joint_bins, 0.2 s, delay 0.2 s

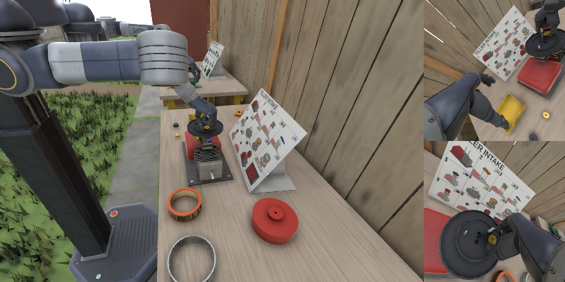R joints 13 92 -110 95 53 -78 106, 504 -24 220, 0 0 -100, 97 -24 0, 8, tips 16 30 124, 15 63 125, 7 44 71, -9 40 63, -21 39 57. L joints 83 96 -90 107 96 -51 -1, 464 310 323, 0 0 -100, -91 42 0, 94, tips 15 7 124, 24 -102 125, 6 -101 125, -10 -40 66, -21 -39 59. Torso joints 632. Base. Camera 380 -688 606, 18 81 -56, 98 -21 1

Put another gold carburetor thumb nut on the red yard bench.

142 139 117 122 161 190 44 0 128 128 128 128 128 128 128 128 127 128 128 126 128 128 127 128 128 128 128 128 128 128 249 128 128 128 128 128 128 128 128 128 128 128 128 128 128 128 128 128 128 128
